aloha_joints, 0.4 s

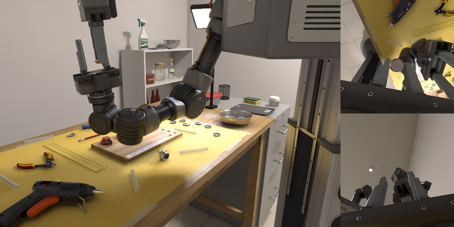R joints 21 -2 -47 73 62 75 -40, 485 -64 356, 9 11 99, 84 52 -13, 43. L joints 113 9 -102 109 -69 22 35, 436 28 328, -7 -9 -99, 38 -92 5, 29. Torso joints 788. Base. Camera 291 580 357, -1 -96 -28, -100 1 0
[1.972, 0.153, -1.774, 1.909, -1.201, 0.379, 0.615, 0.27, 0.366, -0.033, -0.826, 1.275, 1.088, 1.306, -0.703, 0.39, 0.788, 0.000, 0.000, 0.000]

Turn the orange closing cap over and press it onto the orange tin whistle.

[2.127, 0.047, -1.743, 1.727, -1.190, 0.596, 0.719, 0.24, 0.334, 0.014, -1.006, 1.395, 1.147, 1.236, -0.831, 0.39, 0.788, 0.000, 0.000, 0.000]
